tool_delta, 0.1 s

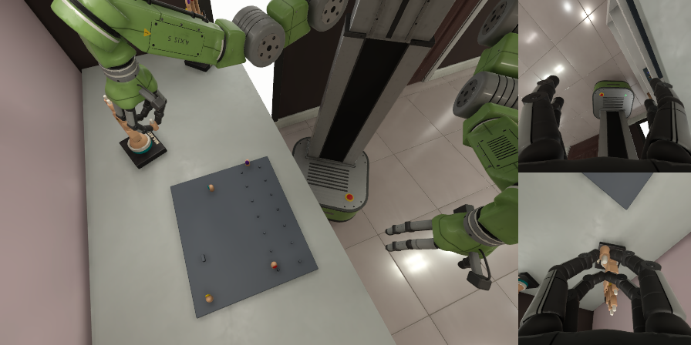R -273 432 387, -14 99 10, -57 0 -82, 10, tips 19 -12 146, 18 14 146, -18 6 143, -18 -6 143. L 360 537 107, 0 100 0, -97 0 24, 126, tips 18 74 147, 18 -74 147, -18 -74 147, -18 74 147. Base. Camera 638, -1 87 48, 100 1 0

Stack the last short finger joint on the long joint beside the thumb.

R448502488500499500490t500510495i500484493m500492496r500508496 L500500500500500500500 B500500500
